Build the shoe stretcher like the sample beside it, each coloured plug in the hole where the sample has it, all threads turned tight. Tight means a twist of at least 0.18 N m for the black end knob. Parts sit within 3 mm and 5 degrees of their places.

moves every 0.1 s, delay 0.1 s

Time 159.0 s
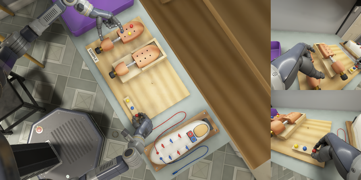C580 R507824273467578553585500553004t515533625i515561626m506544574r490540566l479539560e437804193 L477799366533557425409500460059t515504625i515403625m506456574r490460566l479461560e378779345

R500495499t502522491i504476490m500500497r500500497
R499492499t502523491m500500497r500500497l501501497
R499491499t503523491m500500497r500500497e506499495
R500493499t503513495i495493497m500500497r500500497l500500498
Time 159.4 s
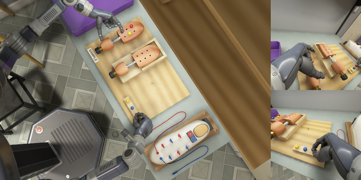C580 R507822273467578553585500553000t513544621i524546621m506544570r490540562l479540556e438804193 L477799366533557425408500460059t515504625i515403625m506456574r490460566l479461560e378779345

R500494499t504507498i495497499m500500497r500500497l500500498
Rt503488506i494511505m500500506r500500505l500499504
Rt505492506i497507505
Rt507495505i499506504
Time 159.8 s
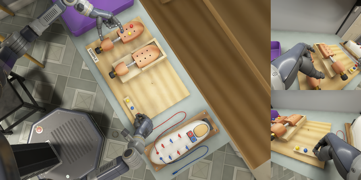C580 R507820273467578553585500553000t508546621i518548623m506543571r490540563l479539557e439804192 L477799366533557425408500460059t515504625i515403625m506456574r490460566l479461560e378779345

Rt507497503i499502502
R500497499500499500500t507493503i499506502
R499494499500498499500t507482503i498517502
R499490500499493496500t506471502i498530502
